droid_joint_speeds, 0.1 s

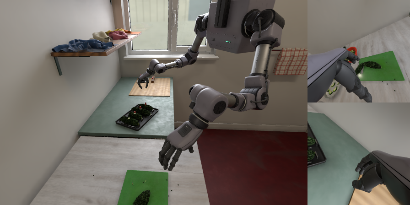R joints -14 34 100 12 -54 37, 419 -487 121, 0 0 -100, 92 -40 0, 27, tips 15 26 125, 22 68 125, 5 68 126, -11 40 66, -27 38 59. L joints 23 24 88 24 -74 -1, 592 424 239, 0 0 -100, -100 0 0, 96, tips 15 12 123, 26 -105 124, 5 -106 125, -16 -106 122, -40 -102 103. Torso joints 585. Base. Camera 811 782 674, -31 -82 -47, -93 37 -3

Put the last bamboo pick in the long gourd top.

[-0.62, 0.75, -0.13, 0.04, 0.45, 1.21, 0.72, 0.000, 0.000, 0.000, 0.000, 0.000, 0.000, 0.000, 0.000, 0.000, 0.000, 0.000, 0.000, 0.000, 0.000, 0.000, -0.01, -0.01, 0.01, -0.01, 0.00, 0.01, 0.00, 0.000, 0.000, 0.000, 0.000, 0.000, 0.000, 0.000, 0.000, 0.000, 0.000, 0.000, 0.000, 0.000, 0.000, 0.000, 0.000, 0.000, 0.000, 0.00]
